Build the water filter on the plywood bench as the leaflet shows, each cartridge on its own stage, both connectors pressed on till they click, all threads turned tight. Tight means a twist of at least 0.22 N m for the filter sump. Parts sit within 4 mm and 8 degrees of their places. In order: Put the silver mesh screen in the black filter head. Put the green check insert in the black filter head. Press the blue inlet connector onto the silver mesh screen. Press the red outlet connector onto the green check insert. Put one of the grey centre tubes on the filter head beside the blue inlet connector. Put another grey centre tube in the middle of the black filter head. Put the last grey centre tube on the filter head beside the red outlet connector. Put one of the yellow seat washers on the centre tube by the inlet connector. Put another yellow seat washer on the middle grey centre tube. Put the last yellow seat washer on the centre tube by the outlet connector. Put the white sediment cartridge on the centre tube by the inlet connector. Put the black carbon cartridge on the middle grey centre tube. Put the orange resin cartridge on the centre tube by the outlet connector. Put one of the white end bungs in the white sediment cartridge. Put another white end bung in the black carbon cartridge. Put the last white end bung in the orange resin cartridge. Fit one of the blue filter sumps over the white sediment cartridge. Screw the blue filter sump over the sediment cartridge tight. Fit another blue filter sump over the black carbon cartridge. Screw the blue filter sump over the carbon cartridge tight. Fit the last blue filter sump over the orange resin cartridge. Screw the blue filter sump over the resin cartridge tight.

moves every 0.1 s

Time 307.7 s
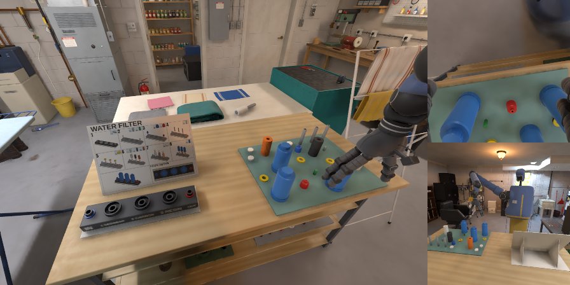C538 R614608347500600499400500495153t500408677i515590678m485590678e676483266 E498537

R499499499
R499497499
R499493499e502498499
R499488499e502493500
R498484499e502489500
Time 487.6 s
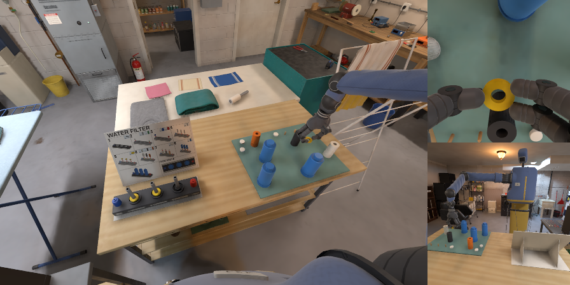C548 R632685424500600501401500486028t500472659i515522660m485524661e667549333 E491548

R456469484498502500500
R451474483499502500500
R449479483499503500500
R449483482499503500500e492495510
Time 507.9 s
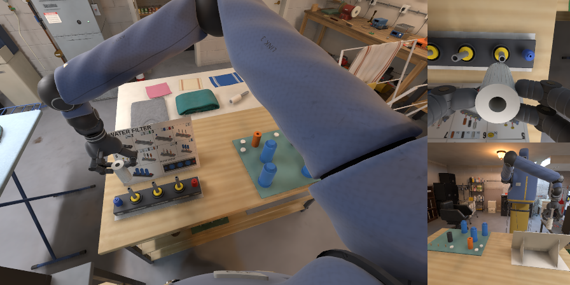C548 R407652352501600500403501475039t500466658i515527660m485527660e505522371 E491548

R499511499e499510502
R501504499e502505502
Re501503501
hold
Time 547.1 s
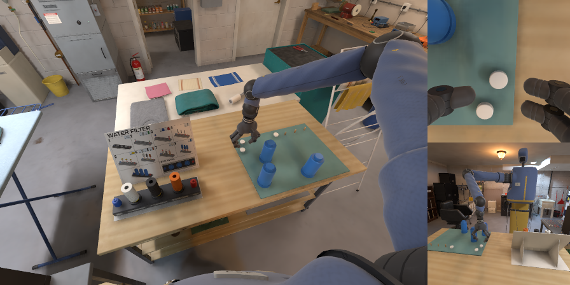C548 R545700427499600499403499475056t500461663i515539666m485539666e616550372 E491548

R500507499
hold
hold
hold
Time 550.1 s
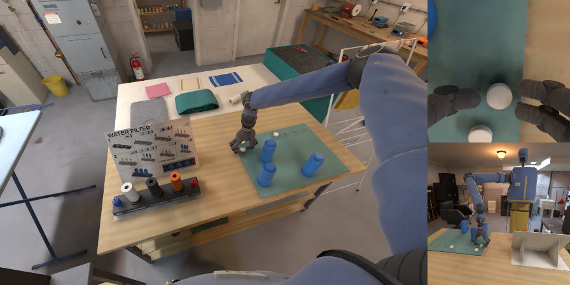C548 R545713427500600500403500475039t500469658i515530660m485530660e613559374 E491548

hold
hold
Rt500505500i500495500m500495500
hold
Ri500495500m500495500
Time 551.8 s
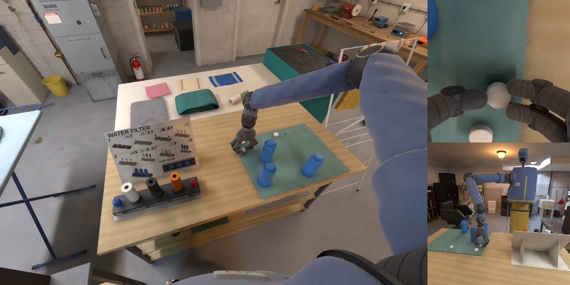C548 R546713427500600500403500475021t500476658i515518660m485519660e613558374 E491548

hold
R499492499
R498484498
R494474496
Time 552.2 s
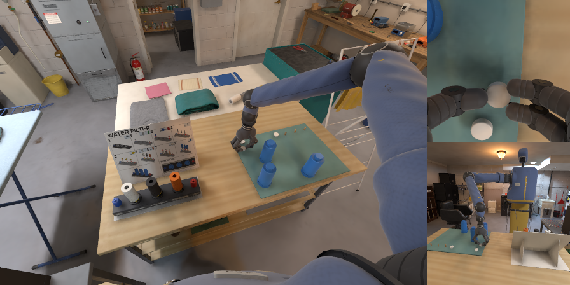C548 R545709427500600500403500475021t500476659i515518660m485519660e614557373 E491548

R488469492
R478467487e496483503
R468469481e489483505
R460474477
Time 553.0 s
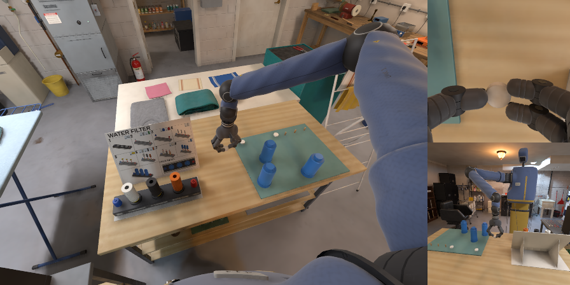C548 R515690410500600501403500475021t500476659i515518660m485519660e603547377 E491548

R454484474e471497509
R455486473e472499508
R455485474e470498508
R455486473e467499508
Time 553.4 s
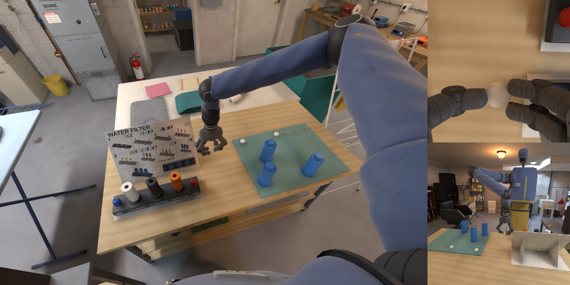C548 R498683400500600501403500475021t500476659i515518660m485519660e590543381 E491548

R454485474e467497507
R455487473e465499506
R455485474e464498505
R455484474e463497505
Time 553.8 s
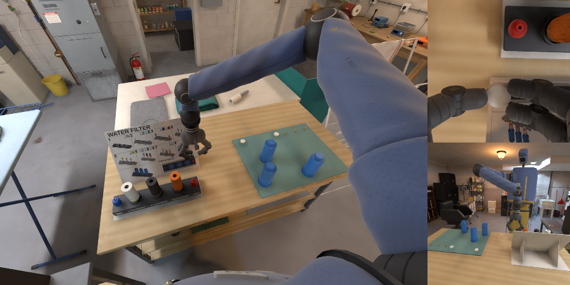C548 R476676387500600500403500475021t500476659i515518660m485519660e574541384 E491548

R454485473e463498504
R455485474e461498502
R454487473e461500501
R455485474e459496499
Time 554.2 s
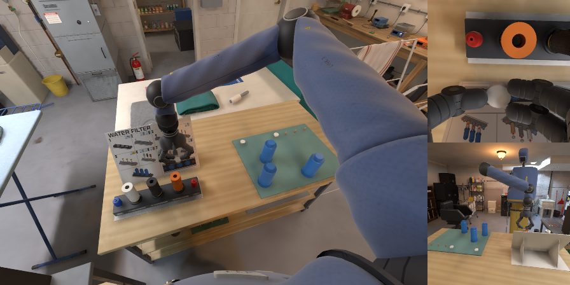C548 R456671376500600500403500475021t500476659i515518660m485519660e557541385 E491548

R455485474e460495498
R455486473e460499497
R454484473e457499495
R454485473e456497493
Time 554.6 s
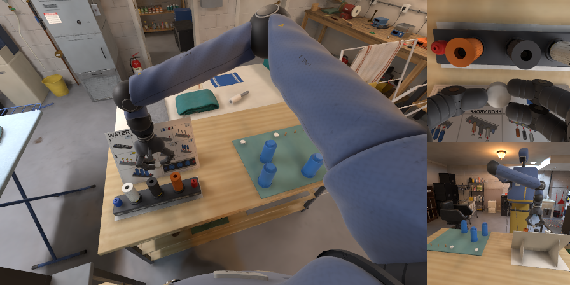C548 R437665364500600500403500475021t500476659i515518660m485519660e538539383 E491548

R454486473e455485490
R454487474500500501500e452477486
R456489474e456485486
R459496475
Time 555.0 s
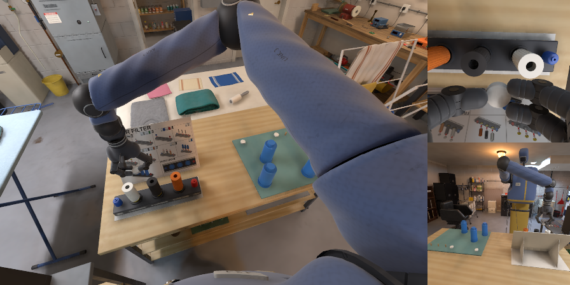C548 R420660355500600500403500475021t500476659i515518660m485519660e517531377 E491548

R464504478
R473513484
R485518491
R494515496
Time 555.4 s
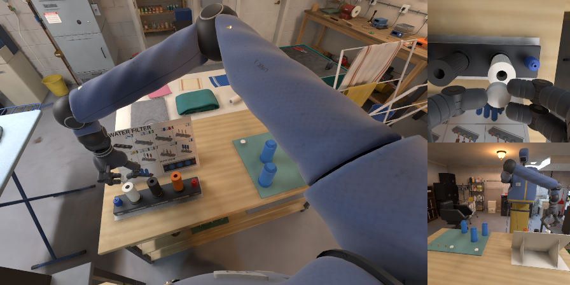C548 R408666348500600500403500475021t500476659i515518660m485519660e505537373 E491548

R499509498
R501504499
hold
R500499499
hold
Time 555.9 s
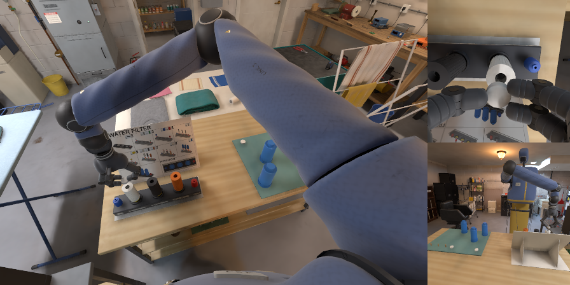C548 R408668348499600500403499475021t500476659i515518660m485519660e504539373 E491548

hold
hold
hold
R501499499
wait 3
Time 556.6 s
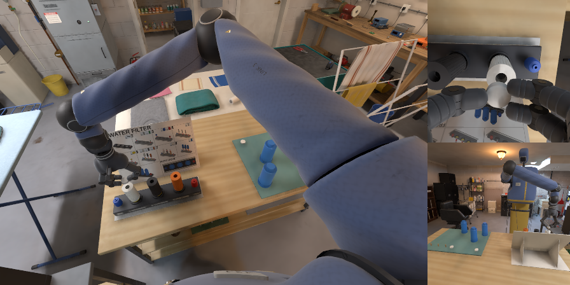C548 R408668348499600500403499475021t500476659i515518660m485519660e504539373 E491548

R499505496
R498511494e494507498
R498513494
R498511496
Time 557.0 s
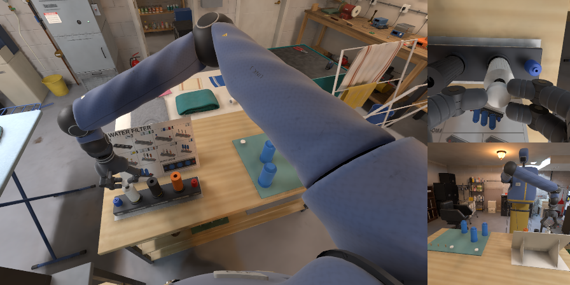C548 R408672346499600500403499475021t500476659i515518660m485519660e503541373 E491548

R499509497
R500507498
R500506499
R500505499
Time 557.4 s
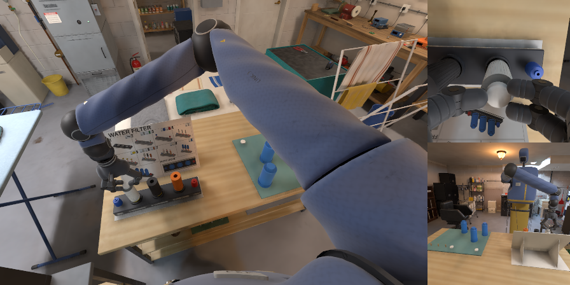C548 R407676346499600500403499475021t500476659i515518660m485519660e502544373 E491548

hold
R500500499
hold
hold
Rm500499500
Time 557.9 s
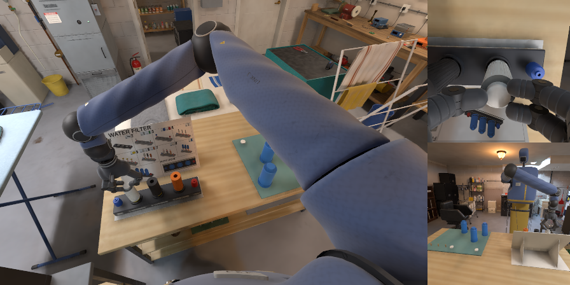C548 R407677346499600500403499475021t500476659i515518660m485519660e502545373 E491548

Rt500501500i500499500
Rt500499500i500501500m500501500
Rt500497500i500502500m500502500
Rt500496500i500504500m500504500
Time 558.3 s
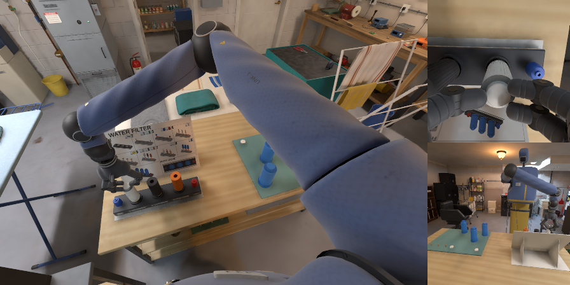C548 R407677346499600500403499475023t500474659i515519660m485520660e502545373 E491548

Rt500493500i500511500m500509500
Rm500508500
Rt500497500m500506500
hold
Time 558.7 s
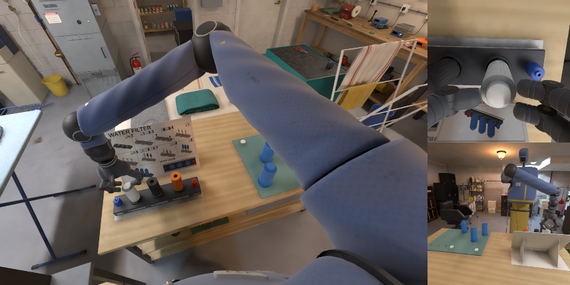C548 R407677346499600500403499475038t500469659i515529660m485528660e502545373 E491548

hold
hold
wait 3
R500492499m500501500
R501483499
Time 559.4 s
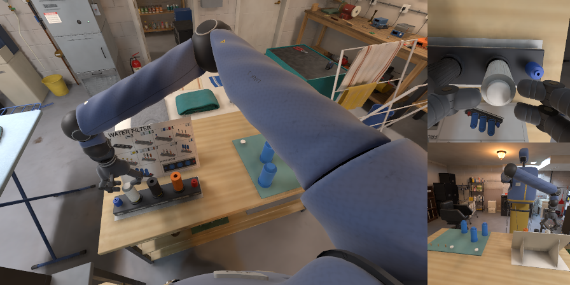C548 R407675346499600500403499475039t500469659i515530660m485530660e502544373 E491548

R506476502
R512474507e514480504
R523479515
R534486522
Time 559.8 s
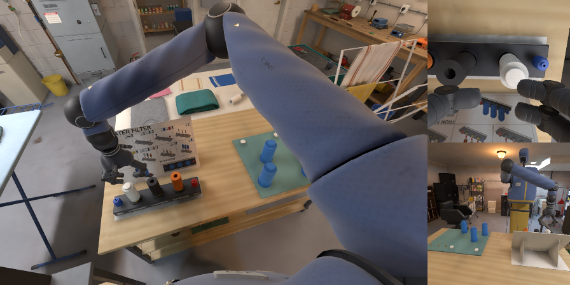C548 R413666350499600501403499475039t500469659i515530660m485530660e509536375 E491548

R541496527
R544503530e542498512
R545506530e544499511
R544506530e542501509
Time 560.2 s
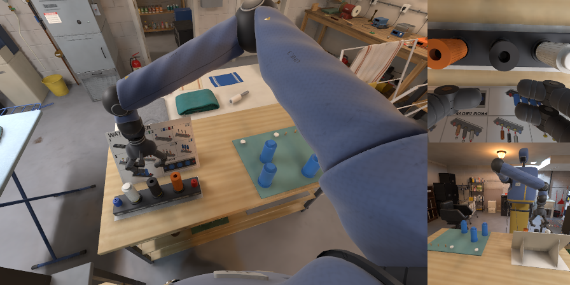C548 R434667365499600500403499475039t500469659i515530660m485530660e528534381 E491548

R545508529500500499500e543502508
R544507529e541502506
R544508530e543502505
R544507530e541501503
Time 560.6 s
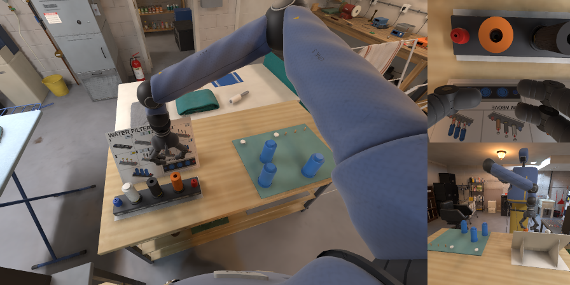C548 R454671378499600500403499475039t500469659i515530660m485530660e548534384 E491548

R545508530
R544507529
R544508529
R543507529e536501498
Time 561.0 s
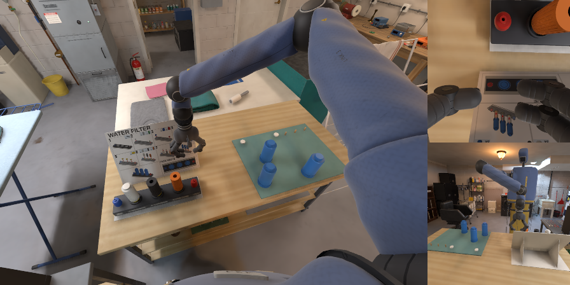C548 R473675392499600500403499475039t500469659i515530660m485530660e566535384 E491548

R544507530e534501497
R544506530e534502496
R545508530e534503495
R545507530e531504495
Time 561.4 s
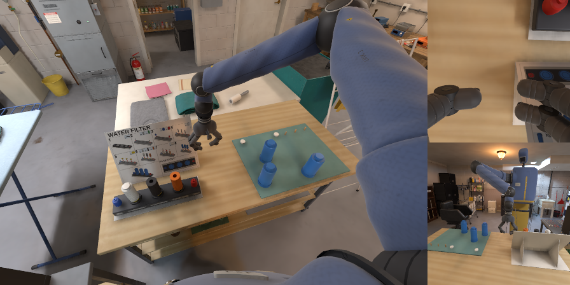C548 R493678406499600500403499475039t500469659i515530660m485530660e581534382 E491548

R544507530e529505495
R543507529e526506495
R544508529e526505494
R545507530e524505494
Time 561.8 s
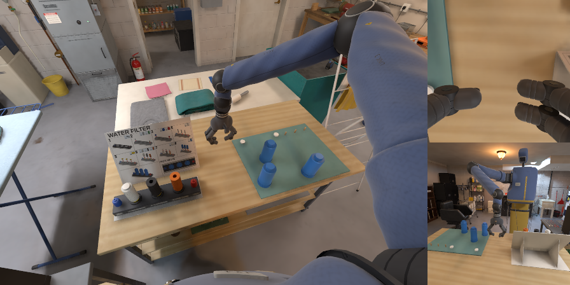C548 R511682418499600500403499475039t500469659i515530660m485530660e594536379 E491548

R544506529e520507495
R544506529e524516494
R544508529e526522493
R543510529
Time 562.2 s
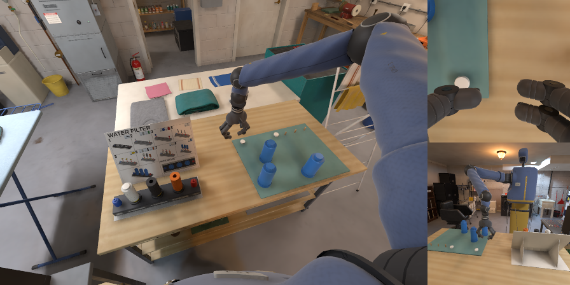C548 R533686434499600500403499475039t500469659i515530660m485530660e605541376 E491548

R541516528
R535521524
R525525516
R515525509e495518503
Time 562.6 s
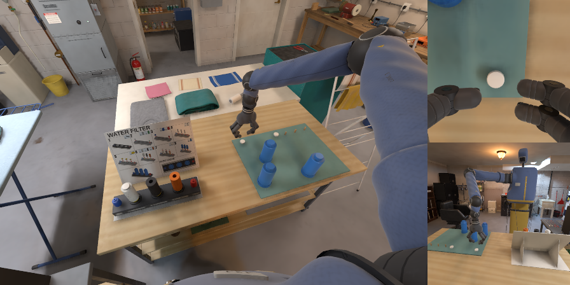C548 R546697443499600499403499475039t500469659i515530660m485530660e608548375 E491548

R505518503
R500510500
hold
R499499498
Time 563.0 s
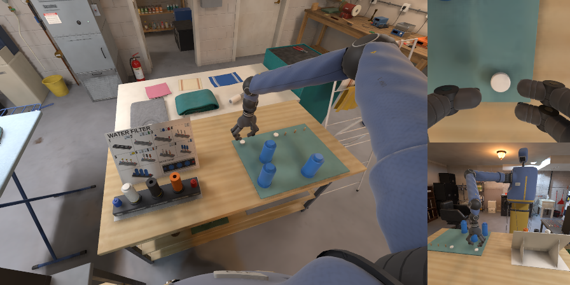C548 R547702444499600500403499475039t500469659i515530660m485530660e607552376 E491548

hold
hold
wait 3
R498498499
hold
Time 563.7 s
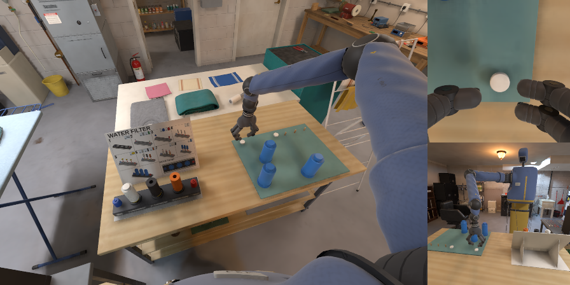C548 R547702444499600500403499475039t500469659i515530660m485530660e607552376 E491548

R499498498
hold
hold
R499506499
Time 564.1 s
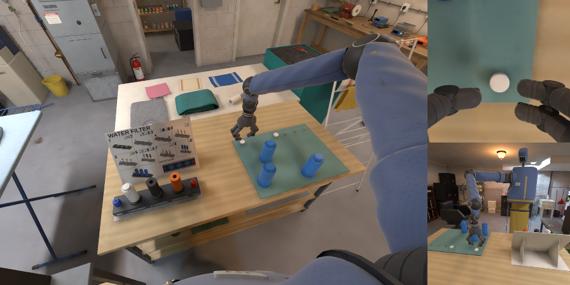C548 R547702444499600500403499475039t500469659i515530660m485530660e607552376 E491548

R499515500e494521503
R498521499e496529501
R499521499e497528500
R500516499e495519501
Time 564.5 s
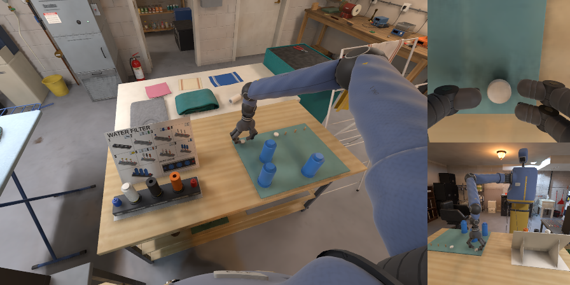C548 R547711444500600500403499475039t500469659i515530660m485530660e606560376 E491548

R499509499
R499502498
R499499498
hold
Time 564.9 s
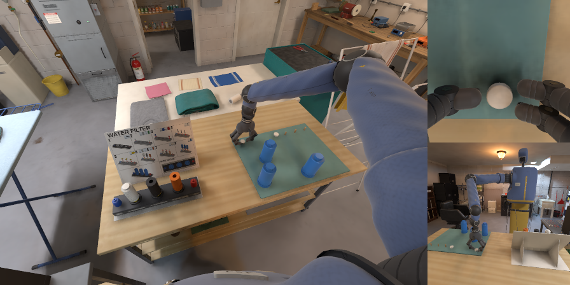C548 R547713444499600500403499475039t500469659i515530660m485530660e606562376 E491548

hold
Rt500505500i500496500m500495500
Ri500495500
Rt500505500i500495500m500495500
Ri500495500m500495500
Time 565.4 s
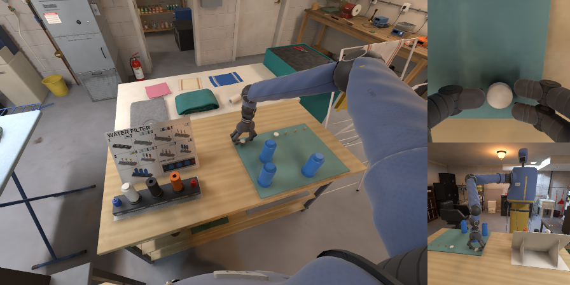C548 R547713444499600500403499475031t500473659i515526660m485526660e606562376 E491548

Rt500502500i500495500m500495500
Rt500502500i500495500m500495500
Rt500503500i500495500m500495500
Rt500504500i500495500m500495500
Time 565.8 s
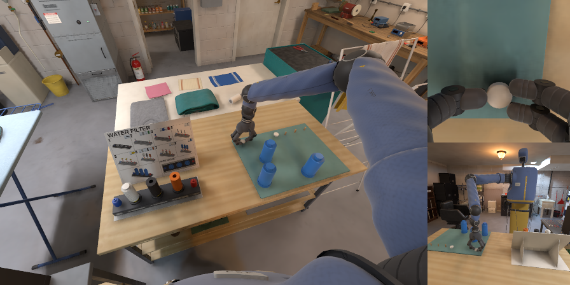C548 R547713444499600500403499475022t500476659i515520660m485520660e606562376 E491548

Rt500499499i500495500m500499500
Rt500501498i500499499m500498498
Rt500502498
hold
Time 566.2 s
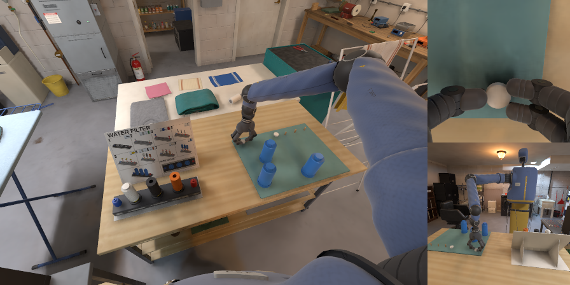C548 R547713444499600500403499475021t500476658i515518660m485520660e606562376 E491548

Rt500503499i500499499m500497499
hold
hold
R499492499
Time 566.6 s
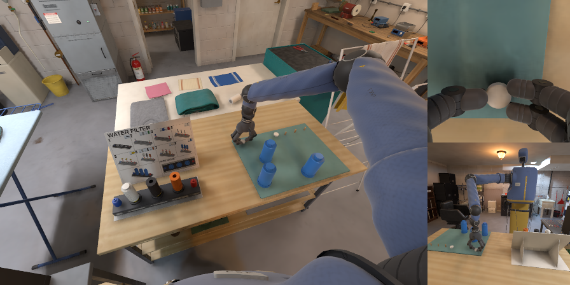C548 R547713444499600500403499475021t500476658i515518660m485520660e606562376 E491548

R499484498
R496474496
R492467493
R482463486e500479501
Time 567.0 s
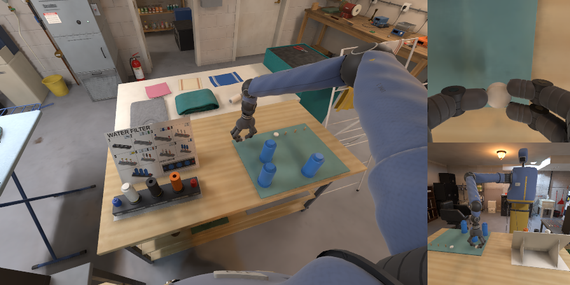C548 R545703442499600501403499475021t500476658i515518660m485520660e609557375 E491548

R473463479
R466469474
R463475471
R460479470
